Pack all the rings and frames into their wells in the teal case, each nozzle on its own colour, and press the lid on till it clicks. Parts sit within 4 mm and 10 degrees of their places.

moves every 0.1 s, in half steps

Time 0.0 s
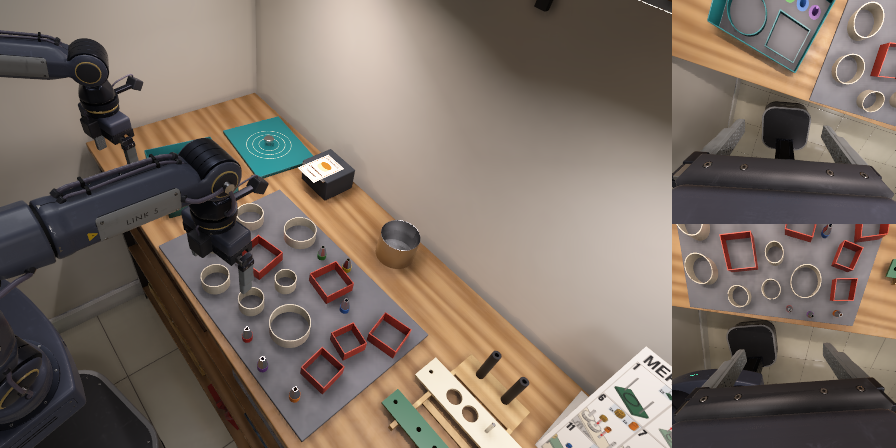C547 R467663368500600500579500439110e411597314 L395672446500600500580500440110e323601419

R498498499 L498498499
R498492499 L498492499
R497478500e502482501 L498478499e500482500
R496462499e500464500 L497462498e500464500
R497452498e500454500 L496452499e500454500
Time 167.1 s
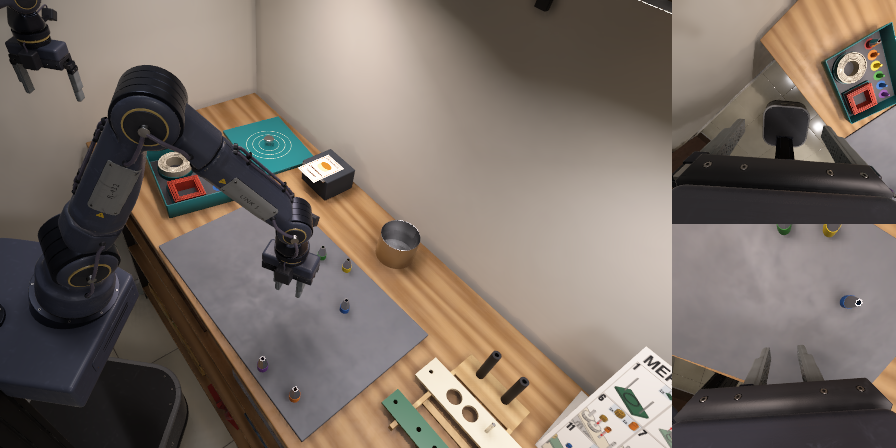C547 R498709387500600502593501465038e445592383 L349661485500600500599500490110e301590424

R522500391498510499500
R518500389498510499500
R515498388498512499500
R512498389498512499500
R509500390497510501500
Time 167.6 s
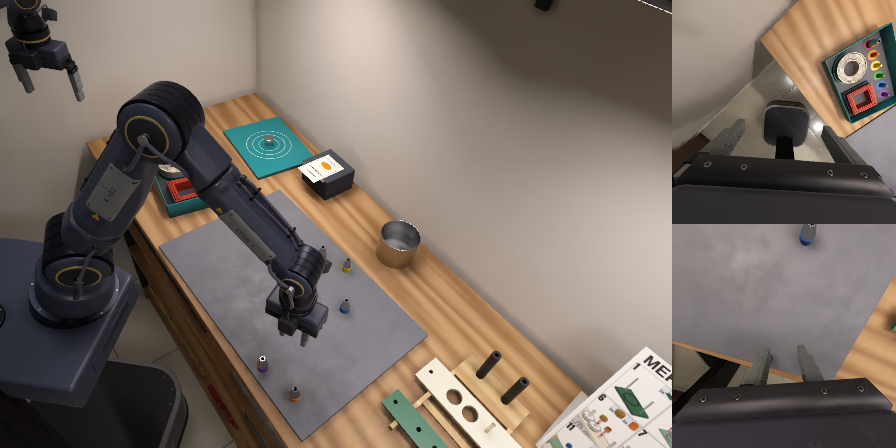C547 R502709359500600500590500455038e449594379 L349661485500600500599500490110e301590424

R510506394499508502500
R509512409500506500500
R507520428
R504524449498502499500
R500524471
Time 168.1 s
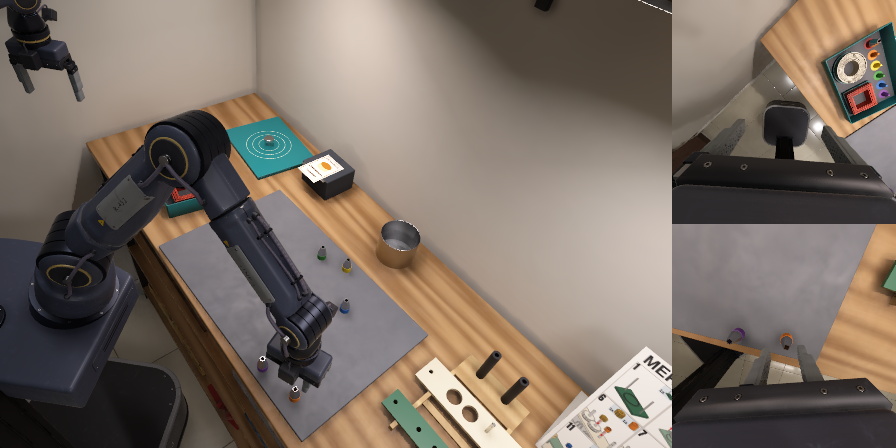C547 R504714340499600500588501452038e458601375 L349661485500600500599500490110e301590424

R500522487
R500514496
R498508499
R498502499
hold
hold
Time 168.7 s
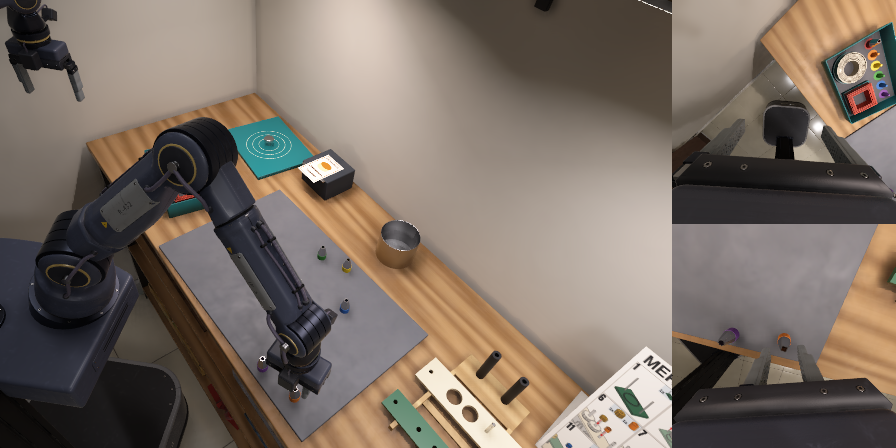C547 R504717339499600499588500452038e461603374 L349661485500600500599500490110e301590424

R498508499501500498500
R498520499
R498532499
R498540499
R496538498
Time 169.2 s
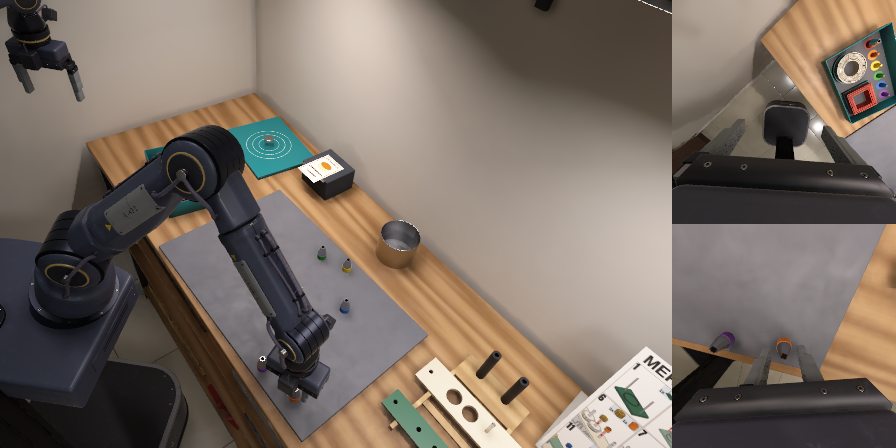C547 R505723339500600500588500452038e464607374 L349661485500600500599500490110e301590424

R496530498
R498518499
R498512499
hold
hold
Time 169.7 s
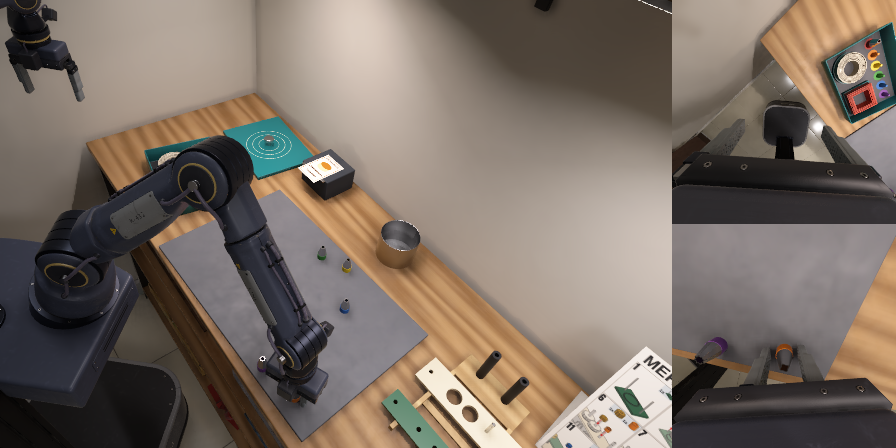C547 R504728339500600500588500452038e467610373 L349661485500600500599500490110e301590424

hold
R498498499503500499481
hold
R499498497500500500500
hold
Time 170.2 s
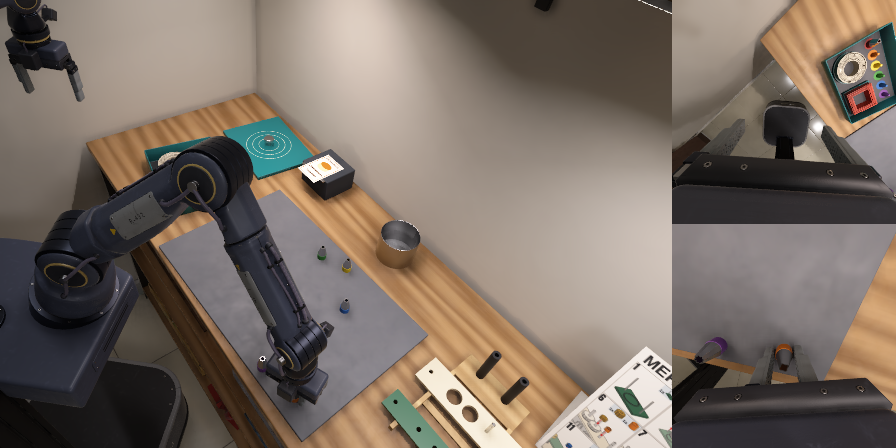C547 R504728339500600500588500452023e467610373 L349661485500600500599500490110e301590424

hold
hold
R498490499
R498476499
R496454498
R496434498
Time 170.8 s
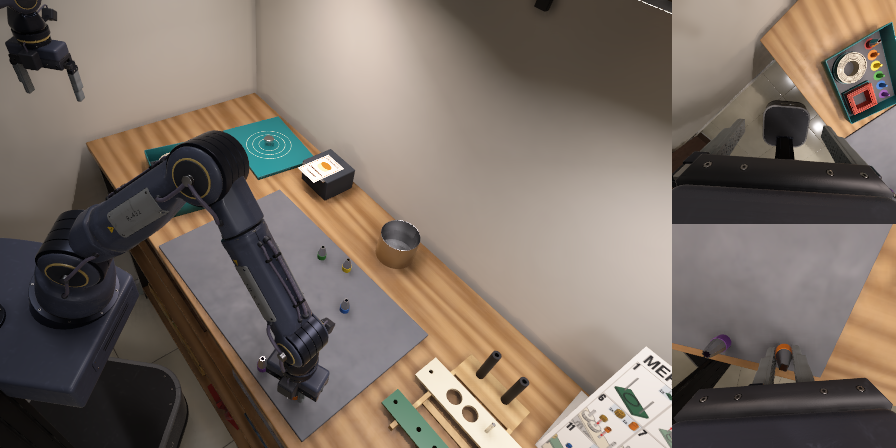C547 R504723339500600500588500452022e464607373 L349661485500600500599500490110e301590424

R496428509
R495434531
R493448558500498500500
R489466585500496500500
R488482602500496500500
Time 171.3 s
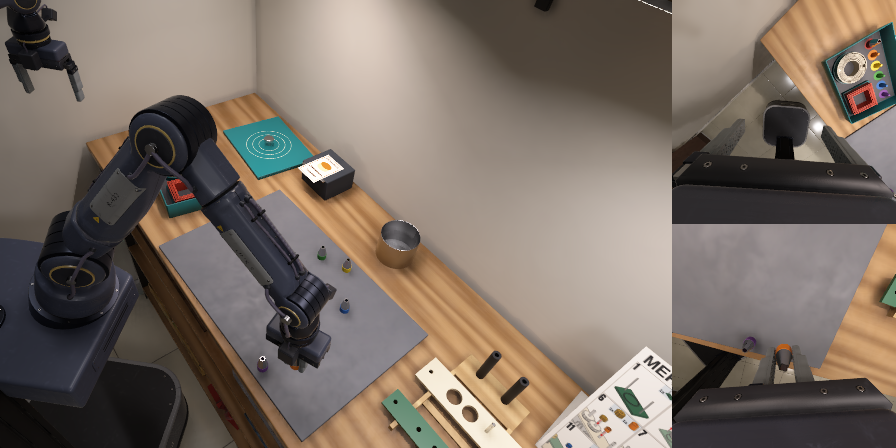C547 R503709350501600500588499453022e452596377 L349661485500600500599500490110e301590424

R486492610502496501500
R486496610502494501500
R483498611500494500500
R478498609500494500500
R474498609502494501500
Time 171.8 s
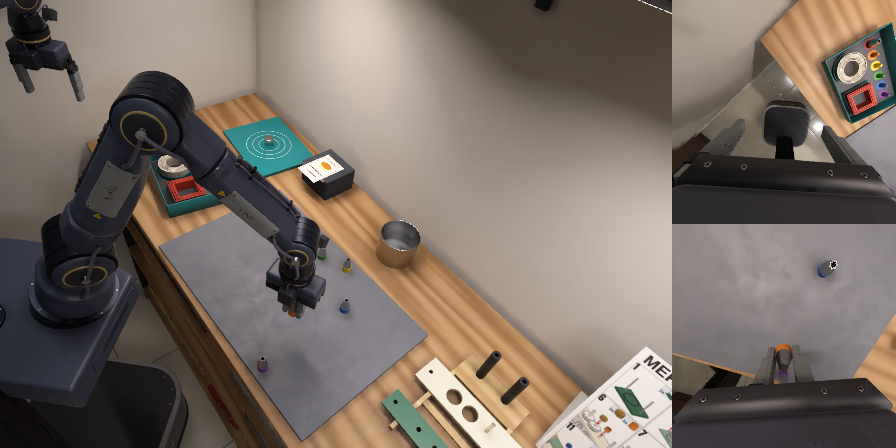C547 R500708379500600500590500457022e446592382 L349661485500600500599500490110e301590424

R469498609502494501500
R465498607500496500500
R459498607500494500500
R456498605
R451498601502494501500
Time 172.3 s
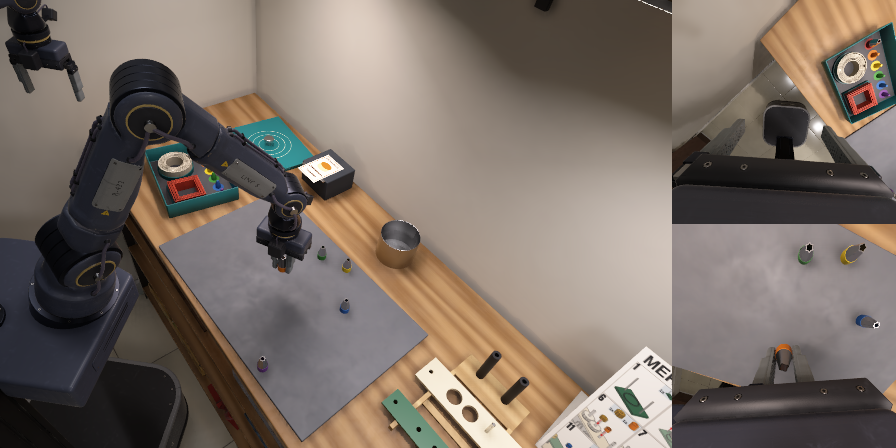C547 R491708408500600500592500461022e443591386 L349661485500600500599500490110e301590424

R449498600e489500533
R445498596501494498500
R440498596501494498500
R439498593500494500500
R436498594502494501500
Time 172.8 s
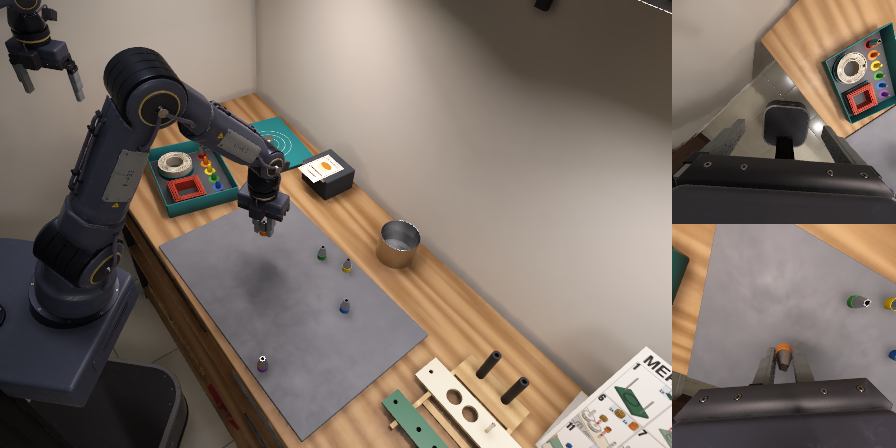C547 R477708434500600500594500466022e440592395 L349661485500600500599500490110e301590424

R436498594502494501500
R435498593500496500500
R437498592500496500500
R435498593502494501500
R435498593502494501500
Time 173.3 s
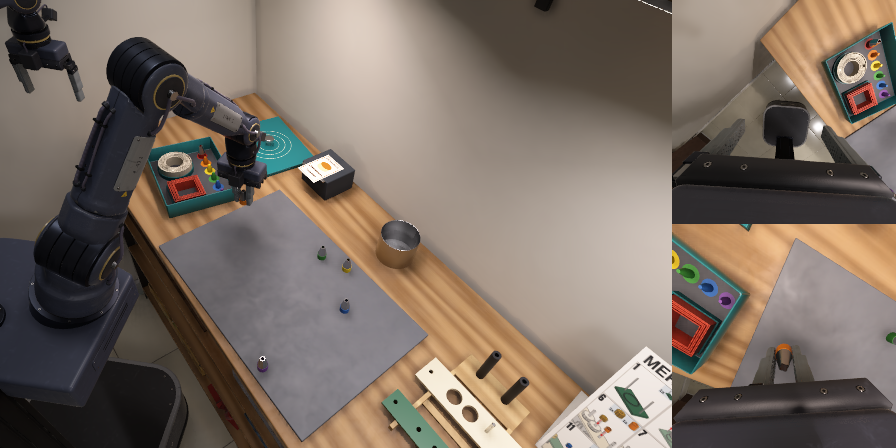C547 R461708459500600500596500471022e437594408 L349661485500600500599500490110e301590424

R436498594500494500500
R436498594500494500500
R437498592502494501500
R435498591502494501500
R435498591
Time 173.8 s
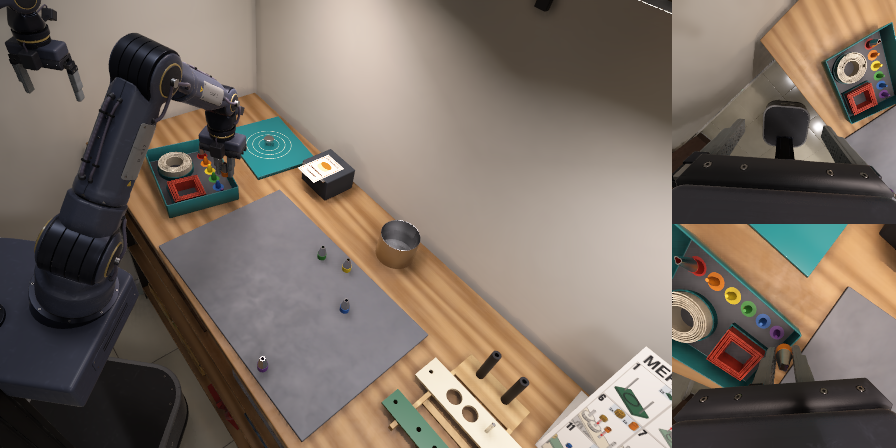C547 R445708484500600500597500476022e430601423 L349661485500600500599500490110e301590424

R437500592501496498500
R437500592501494498500
R439504589502494501500
R443510584502496501500
R453518568
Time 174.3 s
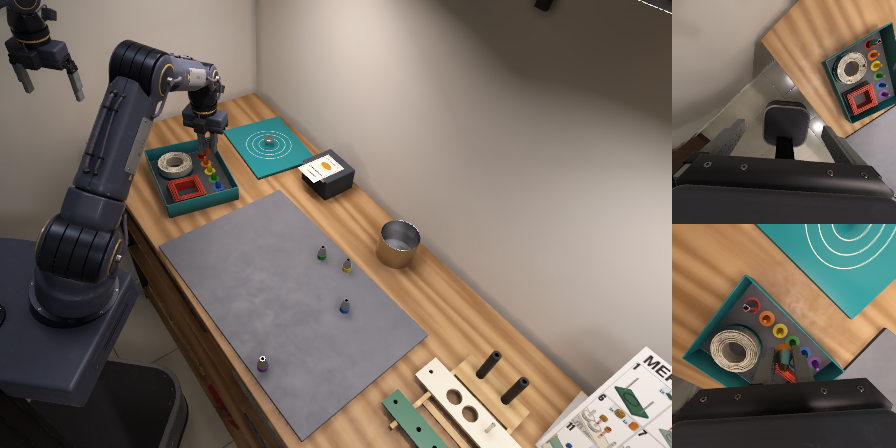C547 R430709508500600500598500480022e422612439 L349661485500600500599500490110e301589424

R466526548500498500500
R480528528
R490524513
R497516503
R500512500
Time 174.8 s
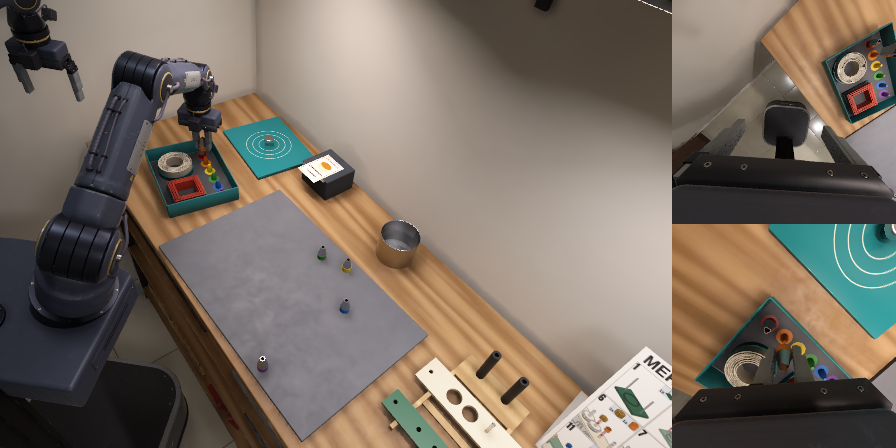C547 R425716516500600500598500481022e419621446 L349661485500600500599500490110e301589424

hold
R499502497
hold
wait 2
R499510497
R500524496
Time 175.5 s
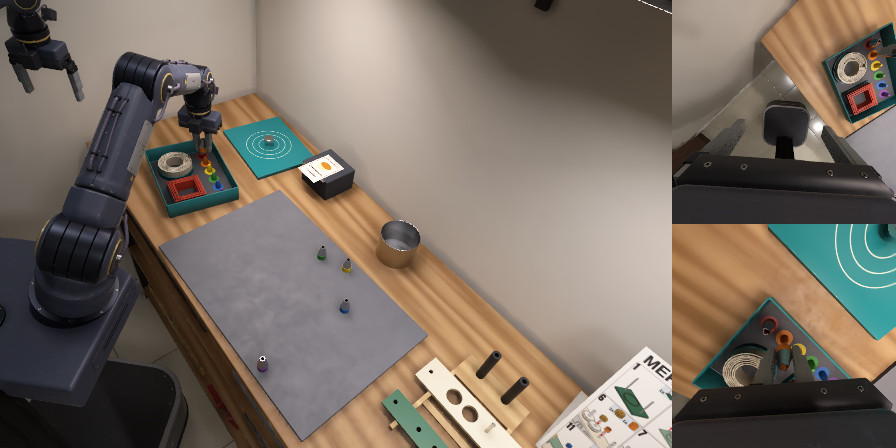C547 R425717516500600500598500481022e419621446 L349661485500600500599500490110e301589424

R500534496
R501536498
R500536500
R499534497
R499524497
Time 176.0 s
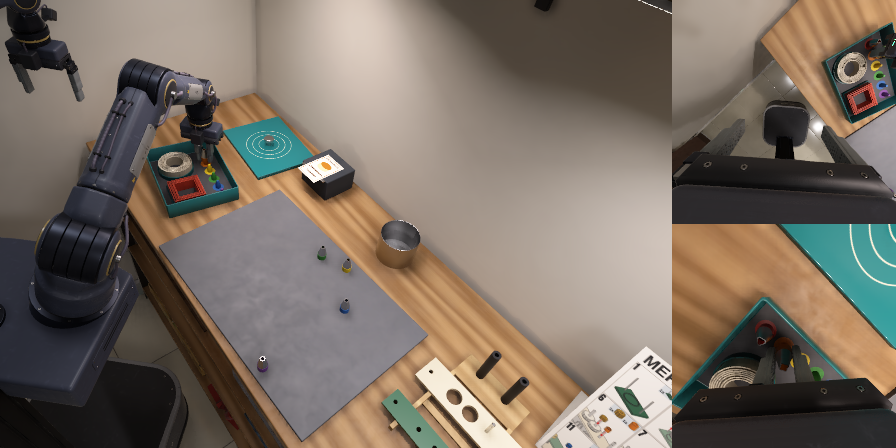C547 R425727516500600500598500481022e419626449 L349661485500600500599500490110e301589424

R499518497
hold
hold
hold
R499498497501500498515
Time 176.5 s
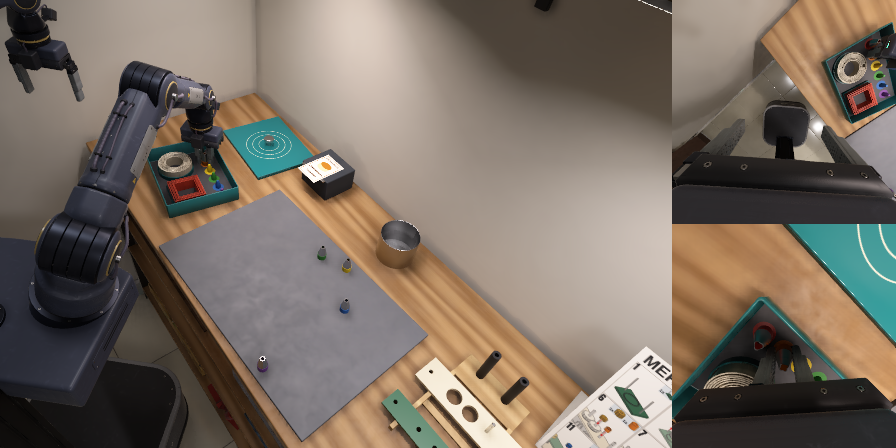C547 R425730515500600500598500481022e419627450 L349661485500600500599500490110e301589424

hold
R499498497500500500500
hold
hold
hold
R500490500
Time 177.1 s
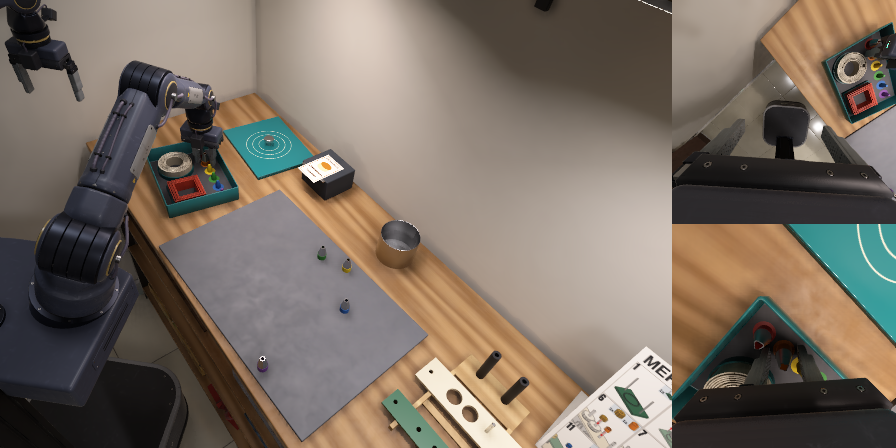C547 R425729515500600500598500481037e419627450 L349661485500600500599500490110e301589424

R501476498
R499452497
R499430497
R509424491
R524430478
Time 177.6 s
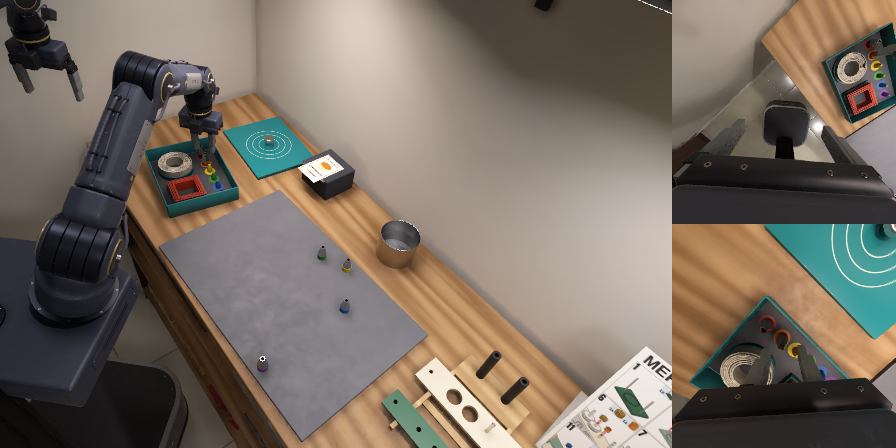C547 R426715514500600500598500481037e419620446 L349661485500600500599500490110e301589424

R546450458
R570466440500502500500
R584482429500504500500
R586492425500504500500
R585496427500504500500
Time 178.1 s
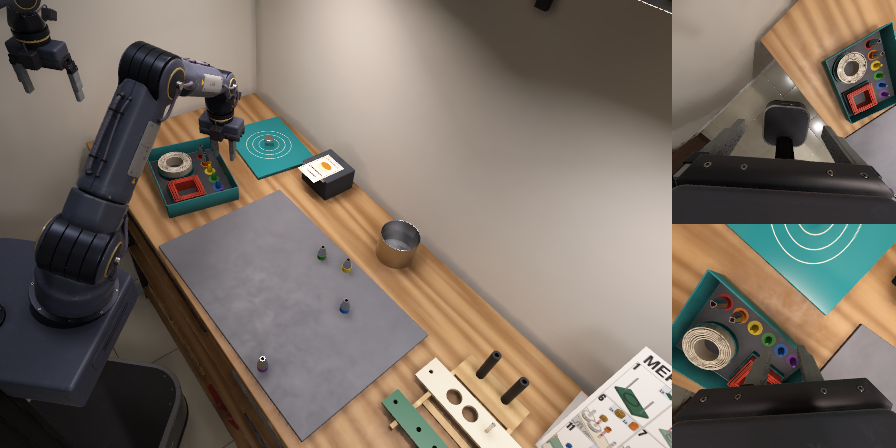C547 R445709498500600501598500478037e429609434 L349661485500600500599500490110e301589424

R586498425
R588498424498502499500
R588498424498504499500
R586498425
R585498427500504500500
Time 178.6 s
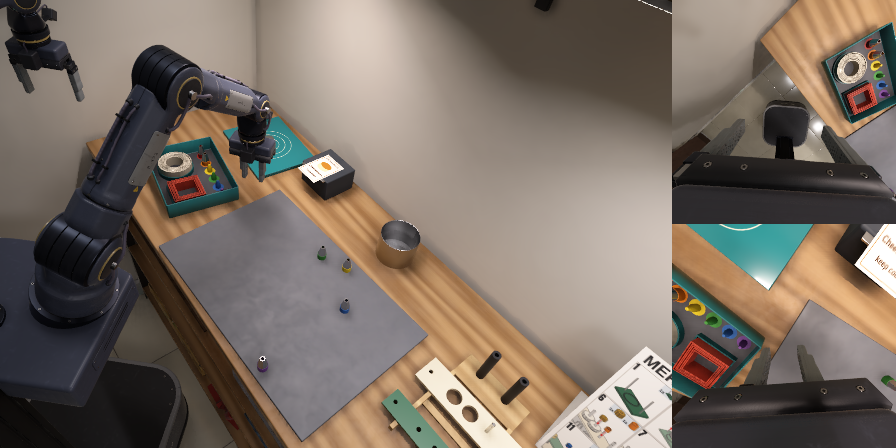C547 R468709479500600500597500476037e439604422 L349661485500600500599500490110e301590424

R588498424
R588498424500504500500
R586498425
R585498427500504500500
R588498424
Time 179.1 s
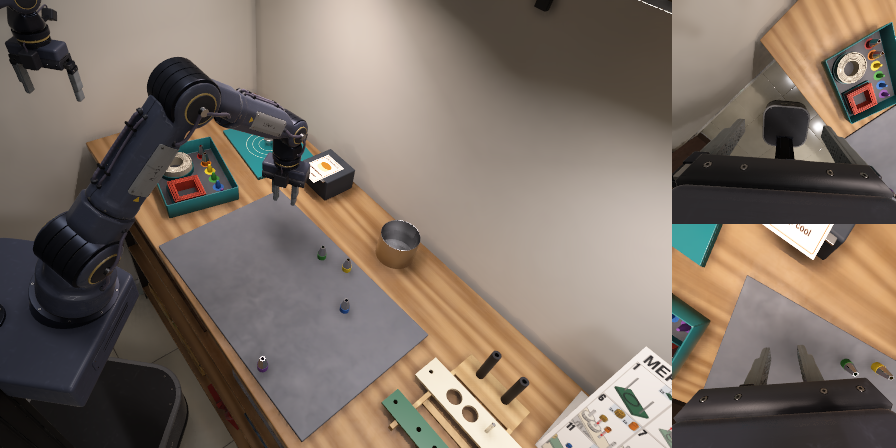C547 R492709459500600500596500473037e448604412 L349661485500600500599500490110e301590424

R586498425500504500500
R586498425
R586498425499504497500
R586498425
R585498427500502500500
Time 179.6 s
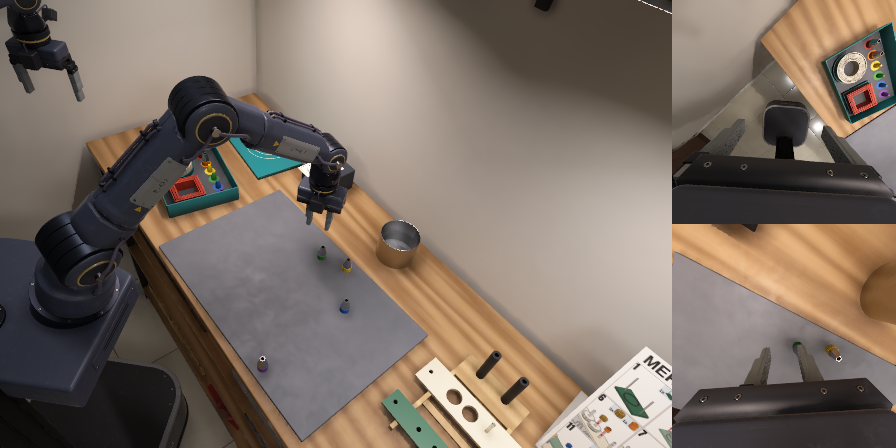C547 R514709440500600500595500470037e457607406 L349661485500600500599500490110e301590424

R585502427500504500500
R580506431
R564514444
R547522456
R530526470
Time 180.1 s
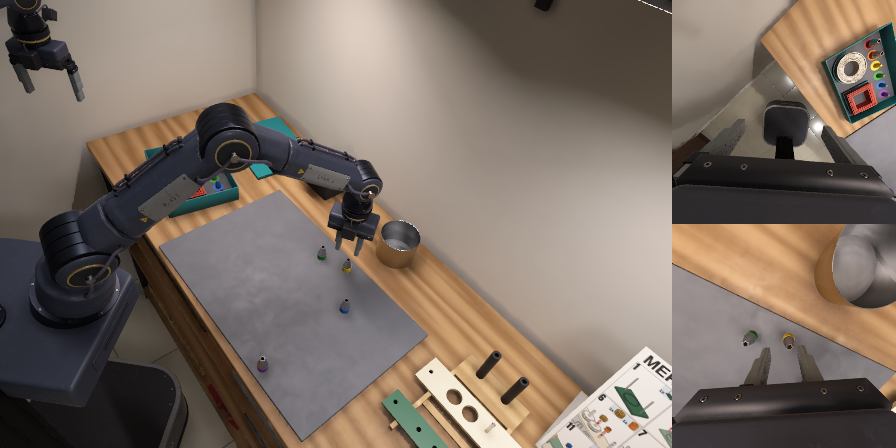C547 R532713425500600500595500469037e466616401 L349661485500600500599500490110e301590424

R514522484501502498500
R505516494
R499512497
R498506499
hold
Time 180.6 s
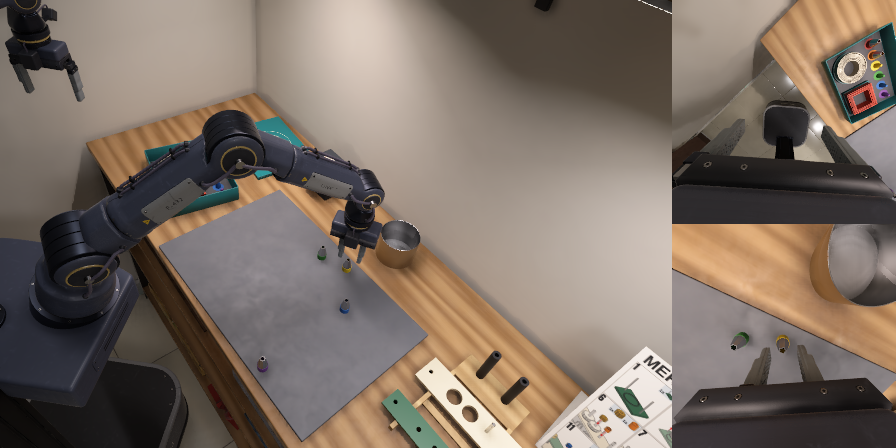C547 R533717424500600500595500468037e469619401 L349661485500600500599500490110e301590424

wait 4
R496498498
hold
hold
hold
R496506498
R493518497499500502500
R493532497
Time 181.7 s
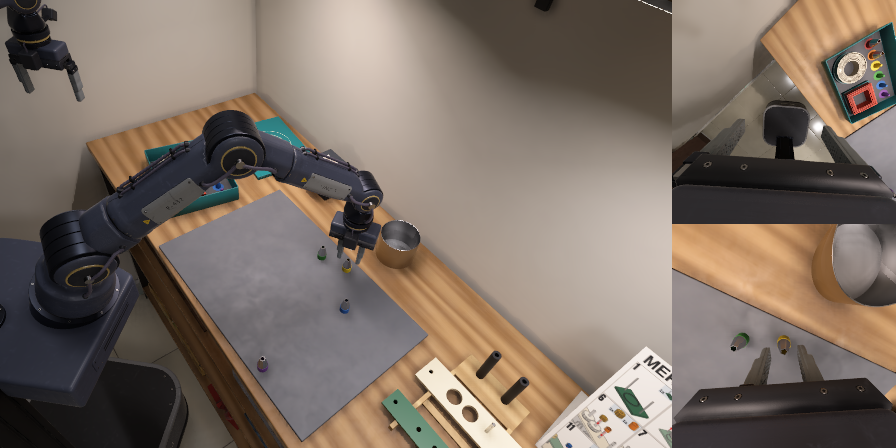C547 R533719423500600500595500468037e469619402 L349661485500600500599500490110e301590424

R497538497
R499536497
R498528499
R497518501
R498510499
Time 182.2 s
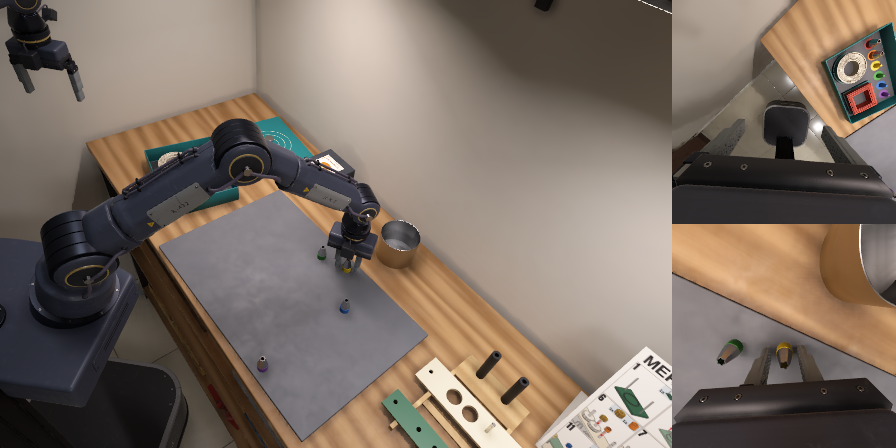C547 R533727423500600500595500468037e471624403 L349661485500600500599500490110e301590424

hold
hold
hold
R496498498500500500482
hold
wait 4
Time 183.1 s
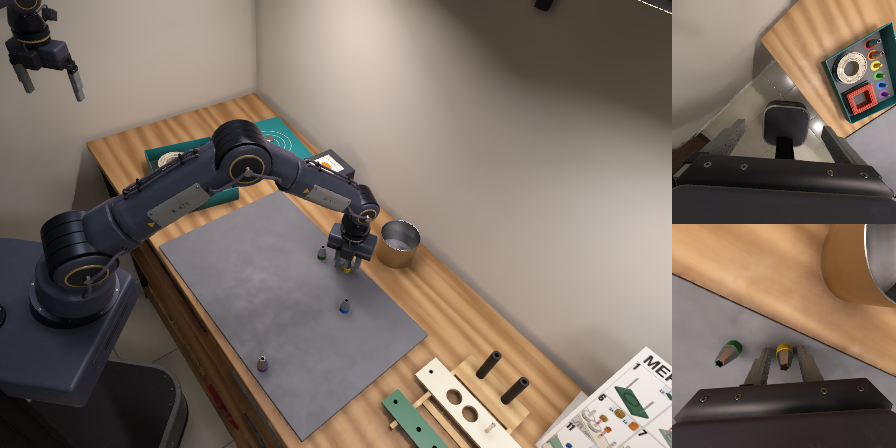C547 R532728423500600500595500468037e472624403 L349661485500600500599500490110e301590424

hold
hold
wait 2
R498490499
R498476499
R499456497
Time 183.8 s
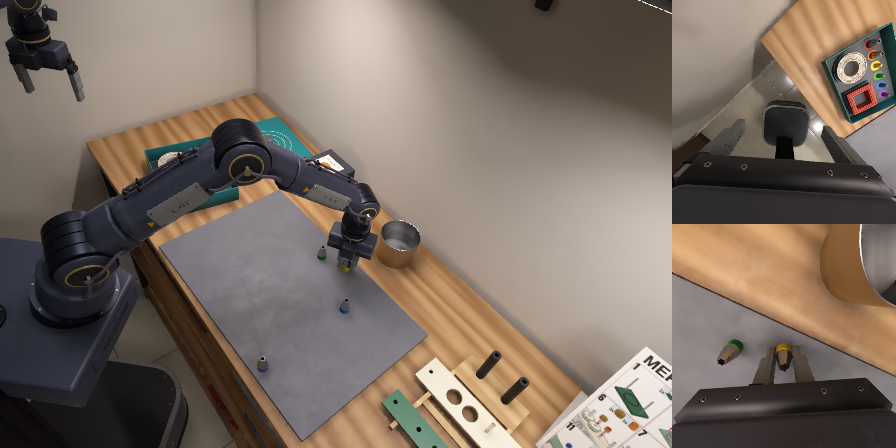C547 R532726423499600500595500468023e471623403 L349661485500600500599500490110e301590424

R499434497
R489426504
R477432516
R456448533500498500500
R433464550500496500500
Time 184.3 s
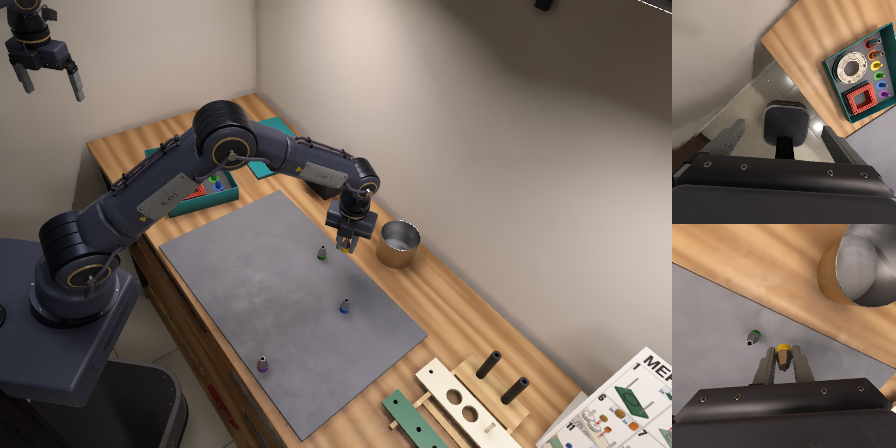C547 R528710427500600500595500468023e465613401 L349661485500600500599500490110e301590424

R419480561
R415490564500498500500
R411496569500496500500
R412496567
R411498569502496501500
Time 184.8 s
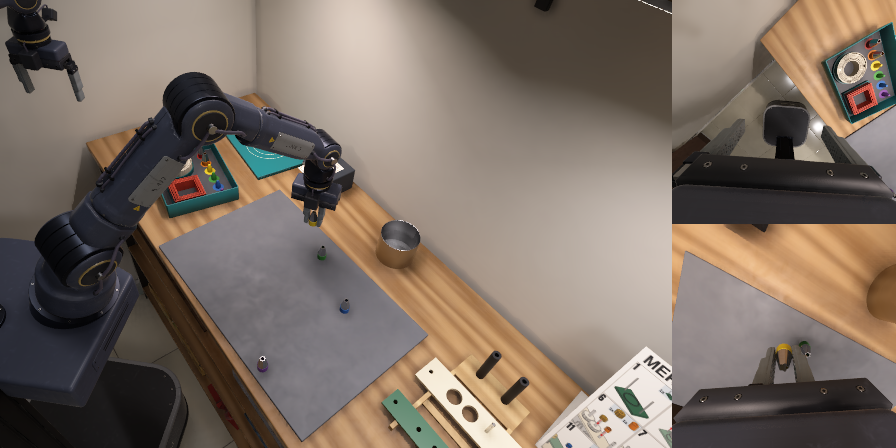C547 R506708445500600499596500471023e454605406 L349661485500600500599500490110e301590424

R414498566
R412498567500496500500
R412498567500496500500
R412498567
R412498565499496502500
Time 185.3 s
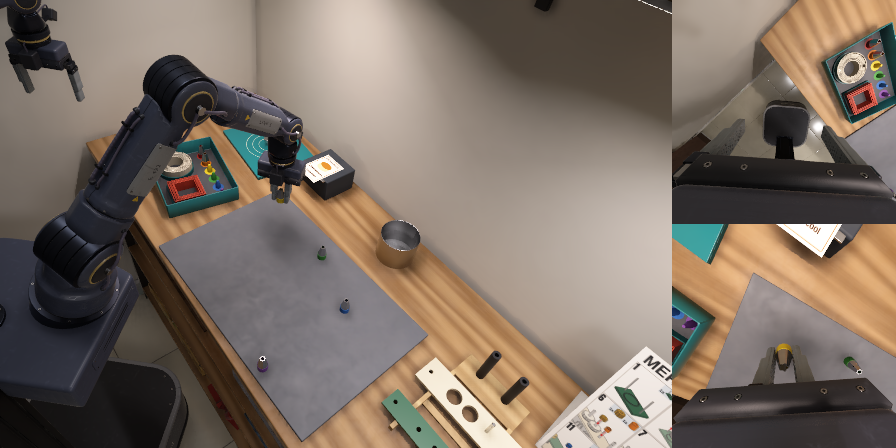C547 R484708463500600500597500474023e446602412 L349661485500600500599500490110e301590424

R412498567
R414498566502496501500
R412496567e461504541
R412498567500496500500e459508545
R412498567500496500500
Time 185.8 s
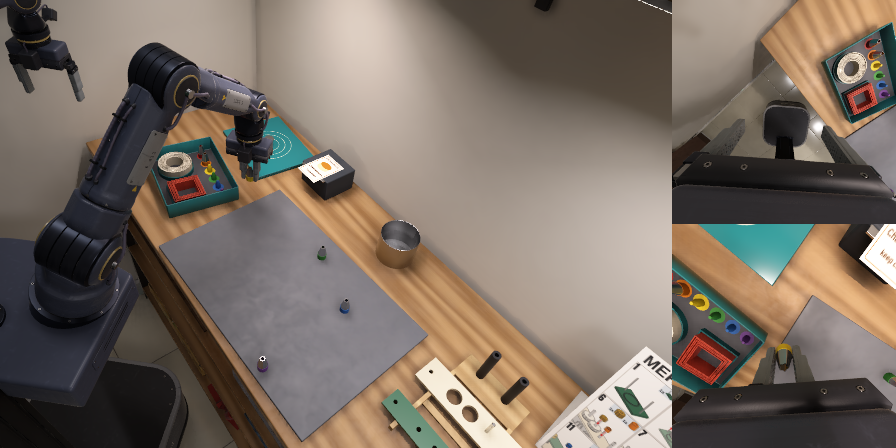C547 R462708481500600500597500477023e437603422 L349661485500600500599500490110e301589424

R413498568500496500500
R414498566
R412500567500496500500
R418504563
R425510558502496501500
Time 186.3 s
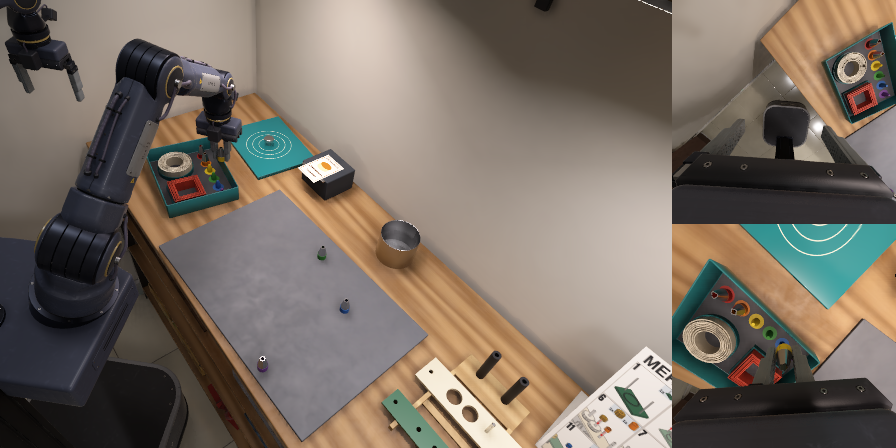C547 R440708499500600499598500480023e427608434 L349661485500600500599500490110e301589424

R437518546
R454526532
R473528520
R487524509
R495516502
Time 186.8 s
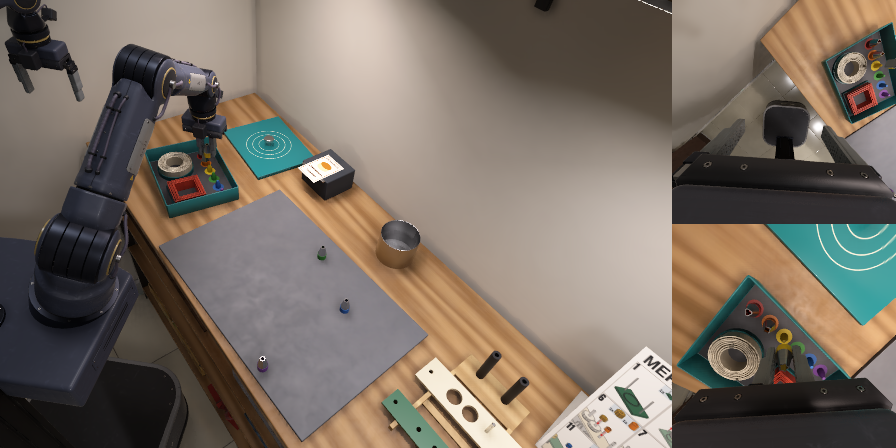C547 R429715508499600500598501481023e422615441 L349661485500600500599500490110e301589424

R499510497
R499506497
hold
hold
hold
R502510496499500497500
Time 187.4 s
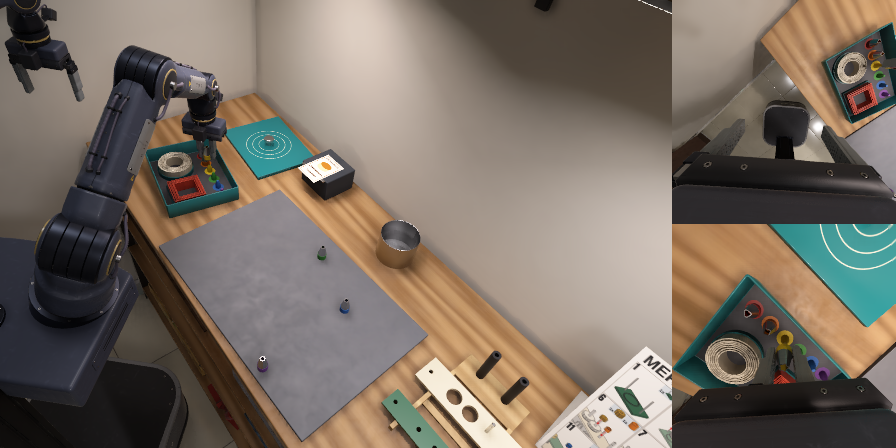C547 R429717508499600500598501481023e422615441 L349661485500600500599500490110e301589424

R502524496
R500534496
R499534497
R499534497
R498534499
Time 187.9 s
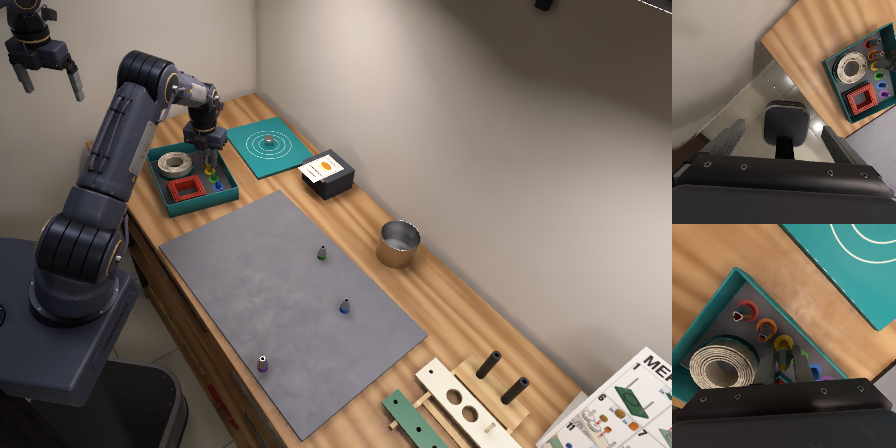C547 R429725507500600499598500481023e422619444 L349661485500600500599500490110e301589424

R498526499
R499518497
hold
R499502497
hold
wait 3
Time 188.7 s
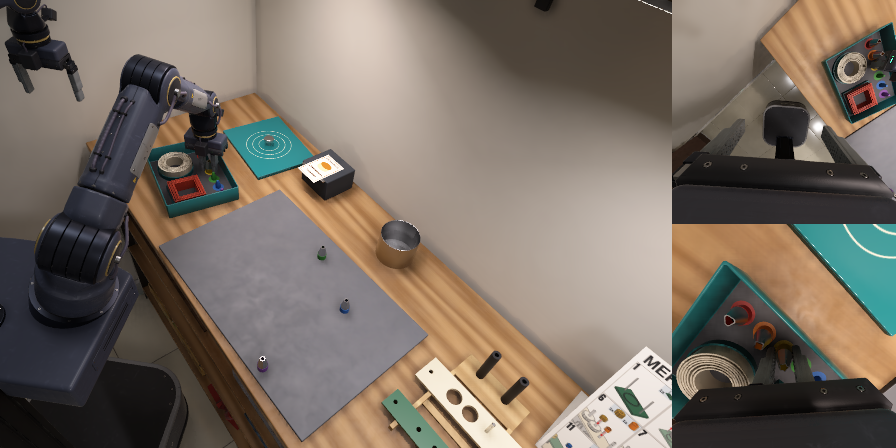C547 R429729507500600499598500481023e422622446 L349661485500600500599500490110e301589424

hold
R501500498
hold
hold
R501500498500500500515
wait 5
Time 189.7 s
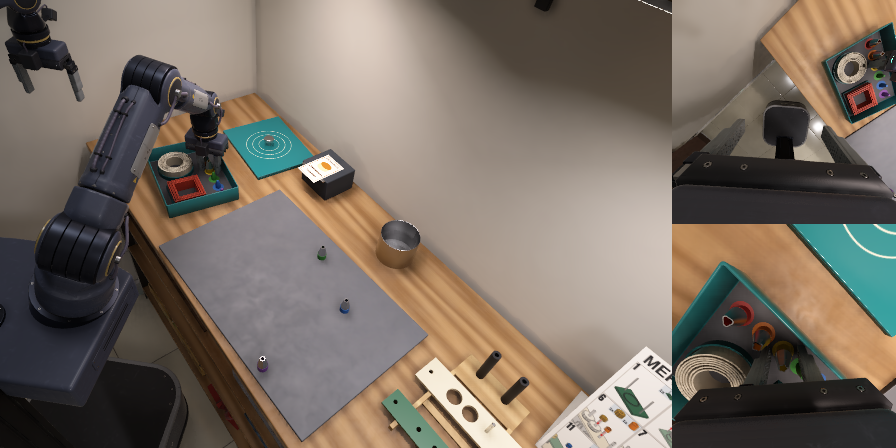C547 R430730507500600499598500481038e423622446 L349661485500600500599500490110e301589424

R498490499
R498474499
R498452499
R499432497
R507426490
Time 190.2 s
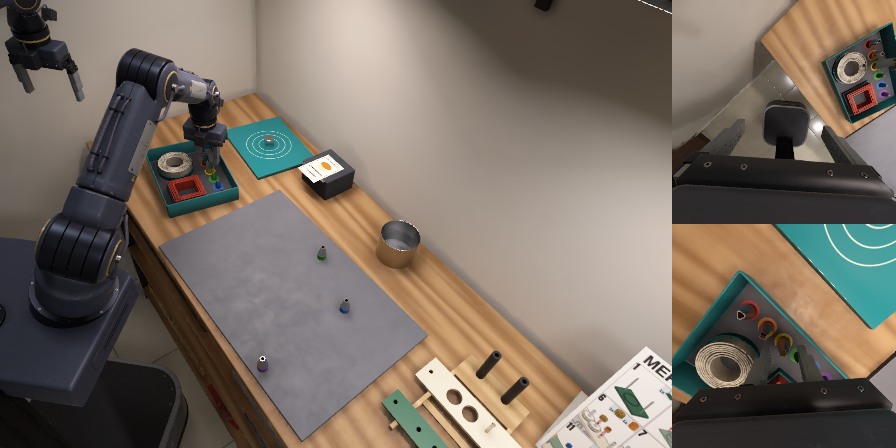C547 R430719507500600500598500481038e422618443 L349661485500600500599500490110e301589424

R522432477
R543450460500502500500
R566466443500504500500
R580480431500504500500
R586490425500504500500
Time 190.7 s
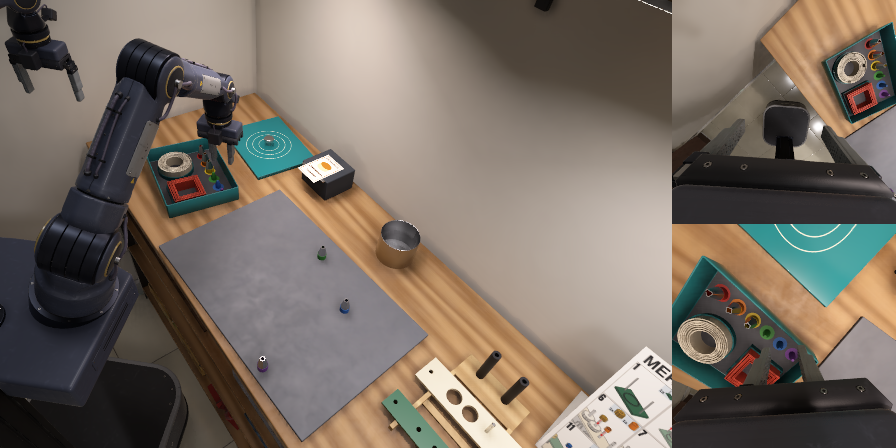C547 R445709494500600500598500479038e429607432 L349661485500600500599500490110e301589424

R584496424
R586498423500504500500
R583498426500504500500
R586500423498504499500
R583500426498504499500
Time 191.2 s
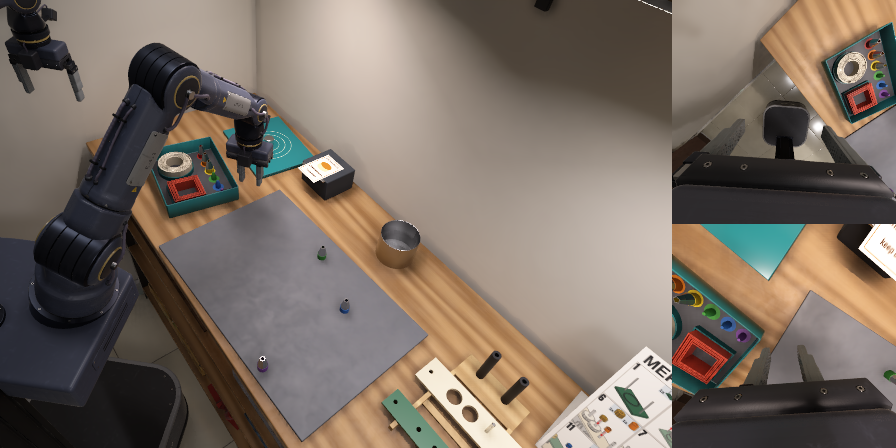C547 R467709475500600500597500476038e439602420 L349661485500600500599500490110e301589424

R586498425500504500500
R586498425500504500500
R583498426501504498500
R586498425501504498500
R583496426500504500500
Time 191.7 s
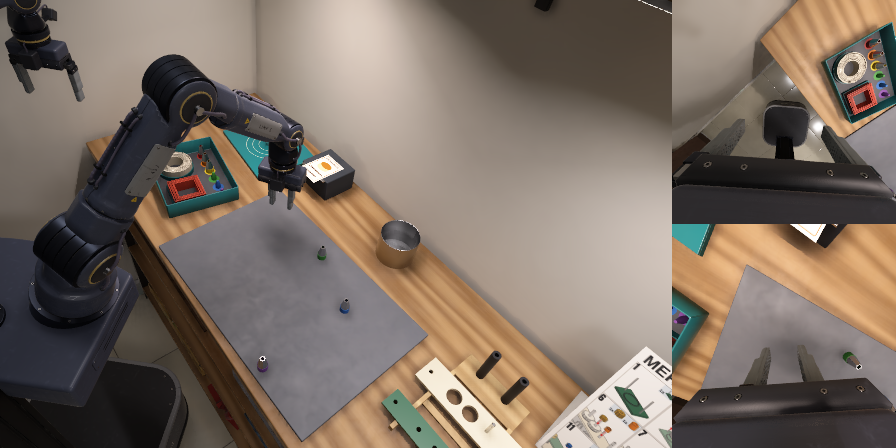C547 R490709455500600500596500472038e447602410 L349661485500600500599500490110e301589424

R586498425500504500500
R583500426500504500500
R579502429
R573508433500504500500
R562514443
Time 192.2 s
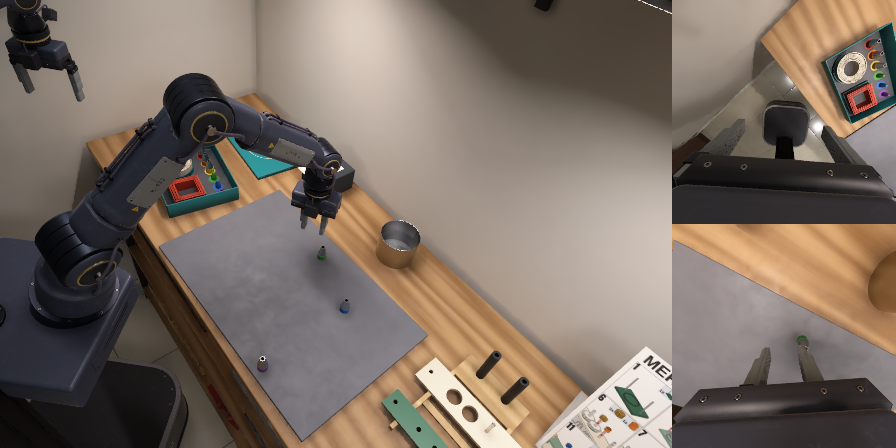C547 R511710437499600500595501469038e456605404 L349661485500600500599500490110e301589424

R547522456
R528524473
R513522486
R504516495
R499512497
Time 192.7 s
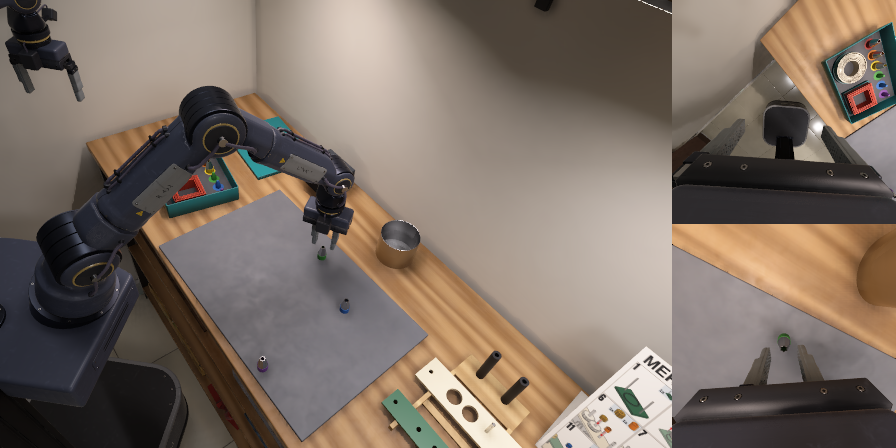C547 R517716432500600500595500469038e461610403 L349661485500600500599500490110e301589424

hold
R496502498
R498498499
hold
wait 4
R496496498
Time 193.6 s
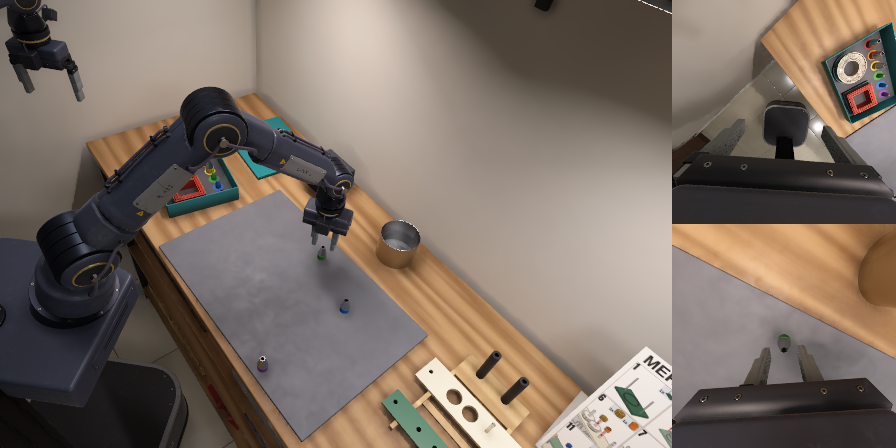C547 R516717432500600500595500469038e461610404 L349661485500600500599500490110e301589424

hold
hold
hold
R499508497
R499520497501500498500
R496532498
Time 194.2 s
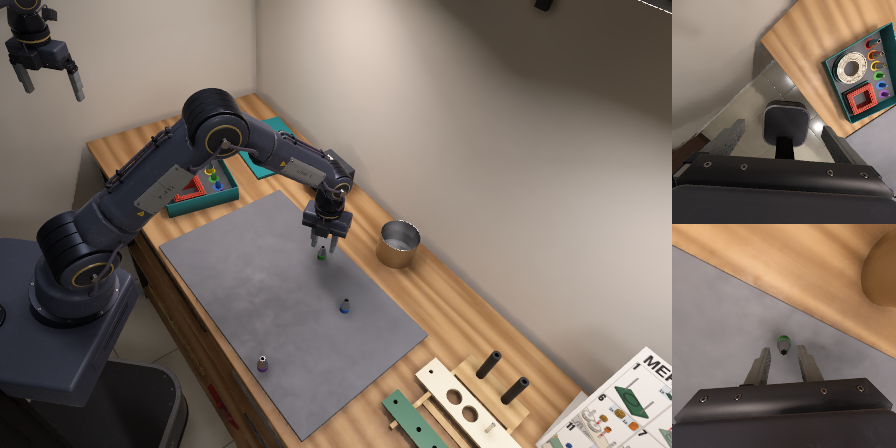C547 R516720432500600500595500469038e462611404 L349661485500600500599500490110e301589424

R496538498
R498536499
R498528499
R498518499
R498510499
